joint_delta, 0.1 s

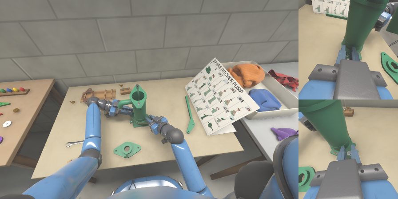R joints -15 -17 128 17 -51 -18, 478 -52 74, 76 45 -48, 51 -86 0, 19. L joints 6 24 75 72 -107 -88, 541 59 74, -16 -93 -34, -99 17 0, 19. Torso joints 515. Base. Camera 106 -9 716, 63 -7 -78, -11 -99 0

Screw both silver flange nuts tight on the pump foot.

R528507495565478431500 L504474540501529525500 B500500500
